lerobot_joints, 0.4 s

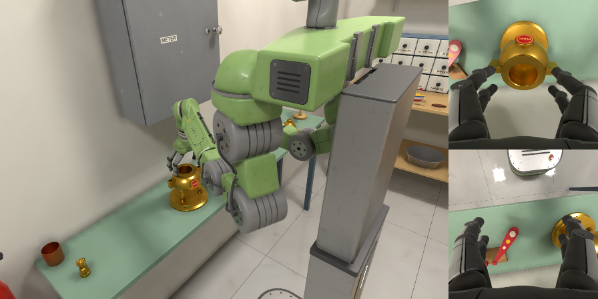R joints 5 -40 86 66 65 -147 -28, 413 -200 135, -1 10 -100, 8 99 10, 126, tips 18 -74 147, 18 74 147, -18 74 147, -18 -74 147. L joints -26 -16 85 43 39 -122 -32, 518 0 176, 23 -5 -97, 16 99 -2, 94, tips 19 55 147, 18 -55 147, -18 -56 147, -18 56 147. Torso joints 721. Base. Camera -228 631 788, 57 -66 -50, -77 -63 -4
{"right_j1.pos": 4.6, "right_j2.pos": -40.3, "right_j3.pos": 86.1, "right_j4.pos": 65.7, "right_j5.pos": 65.3, "right_j6.pos": -147.0, "right_j7.pos": -28.4, "right_grip.pos": 100, "right_thumb_x.pos": 18.4, "right_thumb_y.pos": -73.9, "right_thumb_z.pos": 146.6, "right_index_x.pos": 18.4, "right_index_y.pos": 73.7, "right_index_z.pos": 146.7, "right_middle_x.pos": -18.4, "right_middle_y.pos": 73.7, "right_middle_z.pos": 146.7, "right_ring_x.pos": -18.4, "right_ring_y.pos": -73.8, "right_ring_z.pos": 146.7, "left_j1.pos": -25.9, "left_j2.pos": -15.8, "left_j3.pos": 84.9, "left_j4.pos": 43.0, "left_j5.pos": 39.1, "left_j6.pos": -122.3, "left_j7.pos": -31.7, "left_grip.pos": 75, "left_thumb_x.pos": 18.9, "left_thumb_y.pos": 55.4, "left_thumb_z.pos": 146.7, "left_index_x.pos": 18.4, "left_index_y.pos": -55.0, "left_index_z.pos": 147.1, "left_middle_x.pos": -18.4, "left_middle_y.pos": -55.9, "left_middle_z.pos": 147.1, "left_ring_x.pos": -18.4, "left_ring_y.pos": 55.7, "left_ring_z.pos": 146.9, "t1.pos": 721.0, "forward.pos": 0.0, "left.pos": 0.0, "turn_left.pos": 0.0}

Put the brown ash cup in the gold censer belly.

{"right_j1.pos": 4.5, "right_j2.pos": -40.2, "right_j3.pos": 86.1, "right_j4.pos": 65.7, "right_j5.pos": 65.3, "right_j6.pos": -147.0, "right_j7.pos": -28.4, "right_grip.pos": 100, "right_thumb_x.pos": 18.4, "right_thumb_y.pos": -73.8, "right_thumb_z.pos": 146.7, "right_index_x.pos": 18.4, "right_index_y.pos": 73.6, "right_index_z.pos": 146.7, "right_middle_x.pos": -18.4, "right_middle_y.pos": 73.6, "right_middle_z.pos": 146.7, "right_ring_x.pos": -18.4, "right_ring_y.pos": -73.6, "right_ring_z.pos": 146.7, "left_j1.pos": -25.9, "left_j2.pos": -16.0, "left_j3.pos": 89.1, "left_j4.pos": 41.7, "left_j5.pos": 41.9, "left_j6.pos": -126.9, "left_j7.pos": -29.0, "left_grip.pos": 75, "left_thumb_x.pos": 18.8, "left_thumb_y.pos": 56.0, "left_thumb_z.pos": 146.7, "left_index_x.pos": 18.4, "left_index_y.pos": -55.2, "left_index_z.pos": 147.1, "left_middle_x.pos": -18.4, "left_middle_y.pos": -55.5, "left_middle_z.pos": 147.1, "left_ring_x.pos": -18.4, "left_ring_y.pos": 55.3, "left_ring_z.pos": 146.9, "t1.pos": 720.9, "forward.pos": -0.1, "left.pos": 0.2, "turn_left.pos": 0.0}
